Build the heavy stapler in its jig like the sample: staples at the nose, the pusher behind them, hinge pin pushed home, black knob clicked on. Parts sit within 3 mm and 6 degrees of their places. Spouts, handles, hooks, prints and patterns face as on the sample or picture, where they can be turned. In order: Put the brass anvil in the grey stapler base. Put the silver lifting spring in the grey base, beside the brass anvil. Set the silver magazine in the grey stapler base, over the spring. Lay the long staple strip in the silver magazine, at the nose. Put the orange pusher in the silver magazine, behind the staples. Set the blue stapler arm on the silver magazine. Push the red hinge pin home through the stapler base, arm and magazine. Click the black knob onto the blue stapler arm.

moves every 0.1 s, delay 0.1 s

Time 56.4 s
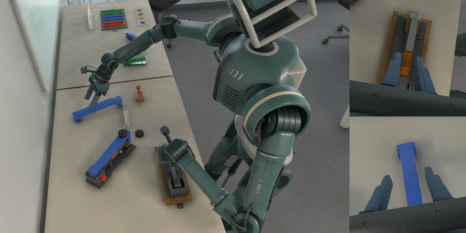C543 R404743534450582473453501588055e496676582 L495743457489583555598499521021e553722379

L496476482500497500500
L493478465501493500500
L490480453501489501500
L489482449501487501500e522484472
L489484447501486501500e525483474
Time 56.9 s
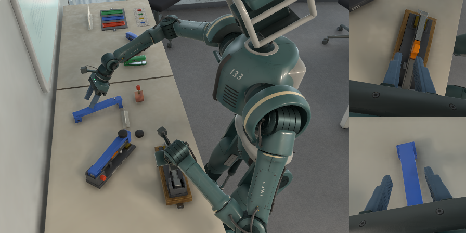C543 R404743534450582473453501588055e496676582 L492732444484582555596499529021e555717370

L489485447502486501500e525481476
L489487446502486501500e525480478
L489489445501485501500e524481481
L489492447500486501500
L490495452501488501500
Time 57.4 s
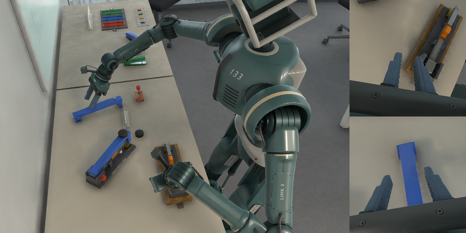C543 R404743534450582473453501588055e496676582 L487725416468580551585500553021e568707358

L492500461501491501500
L494504471500494500500
L497504484499497500500
L499502494
hold
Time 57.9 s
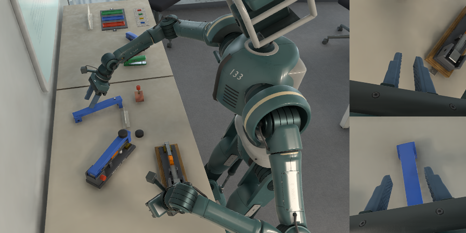C543 R404743534450582473453501588055e496676582 L483724398461579547576500564021e575702354

hold
R501508501500501500500
R501515502500502500500
R501519502
R500517502
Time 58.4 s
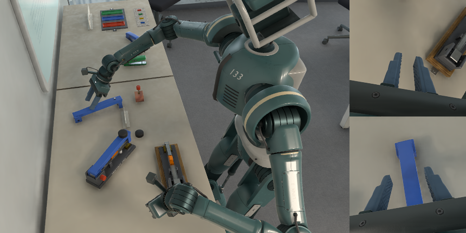C543 R404746534449582474455501589055e496677582 L483724397460579546576500565021e575702354

R501516501
R500514500
R500509500
R500503500
R500499500501501501500
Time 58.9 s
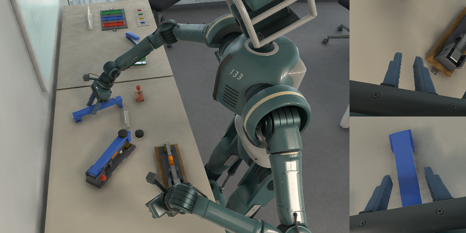C543 R405754535449582474455501589055e495680580 L483724397460579546576500565021e575702354

R500499500
R500500500500500500500
hold
hold
R500500500500500500460
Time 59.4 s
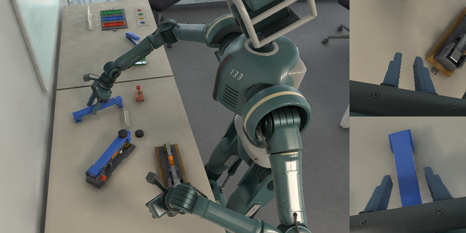C543 R405754535449582474455500589055e495680580 L483724397460579546576500565021e575702354

R500500500500500500460
R500500500500500500460
R500500500500500500460
R500500500500500500465
hold
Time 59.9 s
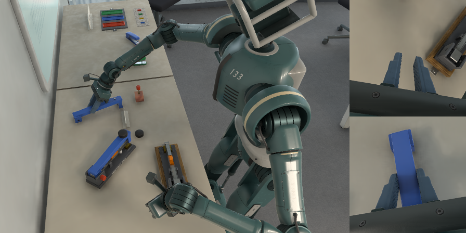C543 R405754535449582474455500589030e495680580 L483724397460579546576500565021e575702354

R500498500
R500488500
R500475499
R506463492500496500500
R514458484500491500500
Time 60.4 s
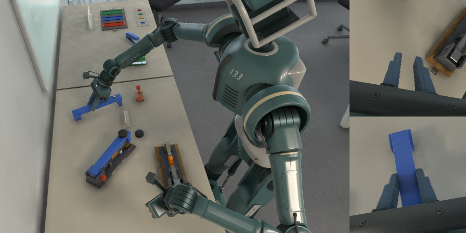C543 R405749535449582474455500589029e496678581 L483724397460579546576500565021e575702354

R522460474500487500500
R529466466499485500500
R533473461499484500500 L500500500
R534477460500483500500e502490504
R536480459500483500500
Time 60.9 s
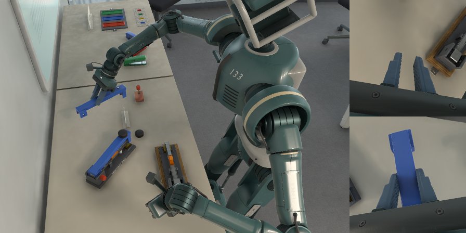C543 R417731521455582463437500577029e499672587 L483724397460579546576500565021e575702354

R537483459500483499500
R537485458499483499500
R537486457499483500500
R539488456500483500500
R539490457500483500500
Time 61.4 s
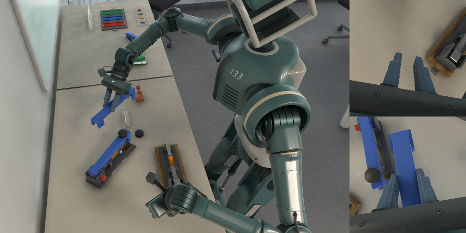C543 R436722499469581451416500554029e498669586 L483724397460579546576500565021e575702354

R538492458500483499500e486499486
R538493458499483499500e484500482
R539494458500483500500e483501480
R539496458500484500500
R539498458500484500500
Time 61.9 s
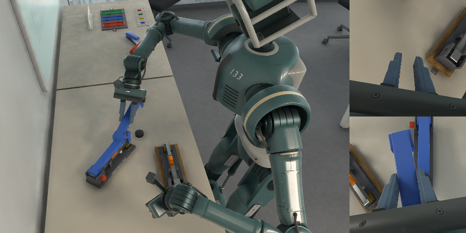C543 R457718477485582444403501526029e491670578 L483724397460579546576500565021e575702354

R539502458500483499500
R539506459500483499500
R538509460499484500500
R534515464499484500500e487510466
R529521470500486500500
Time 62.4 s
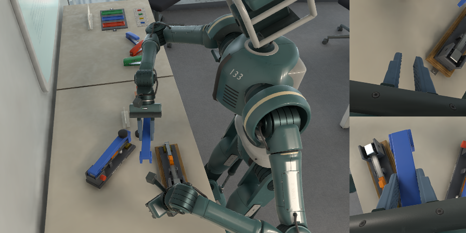C543 R477720455503582442400501496029e481675562 L483724397460579546576500565021e575702354

R519523481500490500500
R511520491500494500500
R503512498
hold
R500500500500500500500
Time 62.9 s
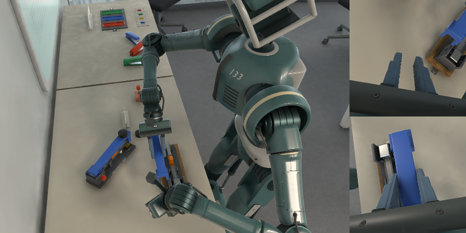C543 R486730446512581443402501480029e479680552 L483724397460579546576500565021e575702354

hold
R501499500
R508499499
R517500498501499500500
R523501498502499501500
R525502498
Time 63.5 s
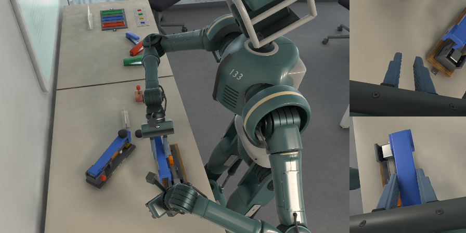C543 R489730446513582443402501480029e479681552 L483724397460579546576500565021e575702354

R522503497
R517504498
R510502499
hold
hold
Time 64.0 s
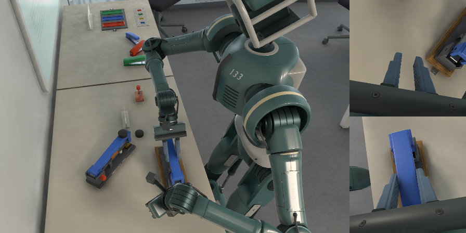C543 R499732445512582444402500479029e479683549 L483724397460579546576500565021e575702354

hold
R499501500501499500500
R499503500502500500500
R499504500
R500505501501500501500
R500505501
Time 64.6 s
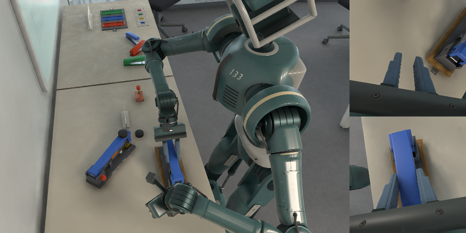C543 R499733445512583446402501479029e479684548 L483724397460579546576500565021e575702354

R500505500
R500504500
R500504500
R500505500
R500505500
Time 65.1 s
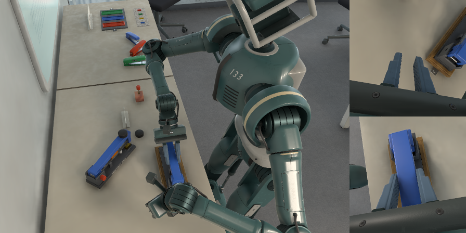C543 R499736445512583446402500479029e480685548 L483724397460579546576500565021e575702354

R500505500
R500505500
R500505500
R500507500
R500509500
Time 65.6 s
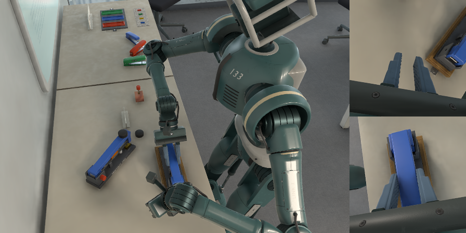C543 R499738445512583445402500479029e481686549 L483724397460579546576501565021e575702354

R500499500502500500500
hold
hold
hold
hold
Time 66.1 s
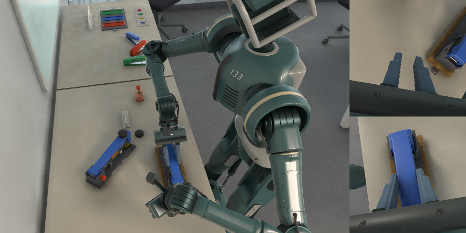C543 R499738445512583446402500479029e480686548 L483724397460579546576500565021e575702354

hold
R500493500
R500487500
R500484500501500500500
R500486500
R500491500
